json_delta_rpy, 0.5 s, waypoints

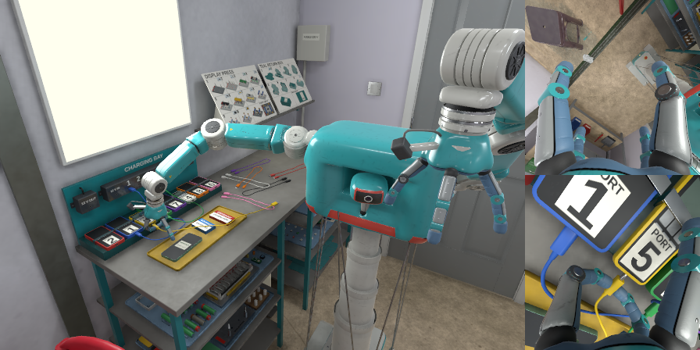R 383 -705 30, -2 -19 -98, -100 6 0, 5, tips 0 -9 110, 98 0 107, 0 9 110, -98 0 107. L 538 218 488, 0 -1 -100, 0 -100 1, 126, tips 0 73 123, 73 0 123, 0 -73 123, -73 0 123. Base. Camera 1023 223 741, -75 -50 -42, -55 84 -2

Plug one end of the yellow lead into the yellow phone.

{"right": {"position": {"x": 0.0, "y": -5.0, "z": 3.3}, "rotation": {"roll": -0.2, "pitch": -0.2, "yaw": -0.4}, "grip": 0.00, "thumb": {"thumb_x": 0.0, "thumb_y": 10.2, "thumb_z": -8.0}, "index": {"index_x": 0.1, "index_y": 0.0, "index_z": -0.1}, "middle": {"middle_x": 0.0, "middle_y": -15.9, "middle_z": -13.4}, "ring": {"ring_x": -0.6, "ring_y": 0.0, "ring_z": -0.7}}, "left": {"position": {"x": 0.1, "y": -0.1, "z": -0.1}, "rotation": {"roll": 0.3, "pitch": 0.1, "yaw": 0.0}, "middle": {"middle_x": 0.0, "middle_y": -0.1, "middle_z": 0.0}}, "base": {"forward": -0.2, "left": 0.0, "turn_left": 0.0}}
